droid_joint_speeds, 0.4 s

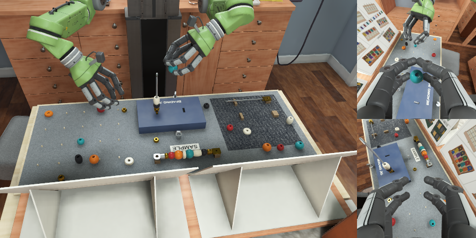R joints 18 -1 84 18 81 -119 49, 590 -189 184, 22 61 -76, 94 -34 0, 30, tips 18 -23 147, 18 23 147, -18 23 147, -18 -23 147. L joints -1 -18 84 47 92 -116 65, 536 -8 261, 17 -80 -58, -98 -20 0, 0, tips 18 6 146, 18 -7 146, -18 -20 147, -18 21 146. Torso joints 804. Base. Camera 1249 -132 757, -69 16 -71, 16 99 6

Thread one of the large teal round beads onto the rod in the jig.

[0.00, 0.00, 0.00, 0.00, 0.00, 0.00, 0.00, 0.76, 0.000, 0.000, 0.000, 0.000, 0.000, 0.000, 0.000, 0.000, 0.000, 0.000, 0.000, 0.000, -0.35, -0.04, -0.05, 0.10, -0.27, 0.31, 0.01, 1.00, 0.000, 0.000, 0.000, 0.000, 0.000, 0.000, 0.000, 0.000, 0.000, 0.000, 0.000, 0.000, 0.000, 0.000, 0.000, 0.000]
